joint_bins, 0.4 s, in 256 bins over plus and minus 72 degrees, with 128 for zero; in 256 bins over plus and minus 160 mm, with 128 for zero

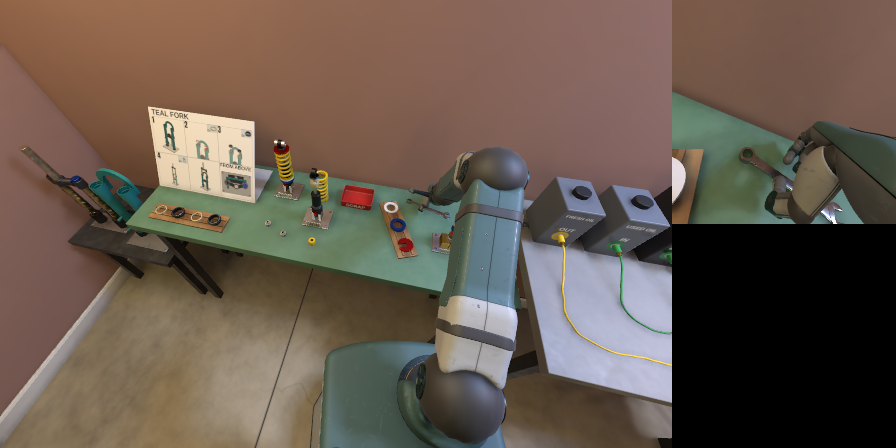R joints 13 58 88 -5 19, 710 -128 10, 9 18 -98, 88 -47 0, 11, tips 17 29 106, 17 66 108, 6 44 74. Torso joints 655. Base. Camera 15 176 798, 60 3 -80, 4 -100 0

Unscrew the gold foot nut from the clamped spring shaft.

131 108 142 142 159 30 128 128 128 128 128 128 128 128 128 128 128 128 128
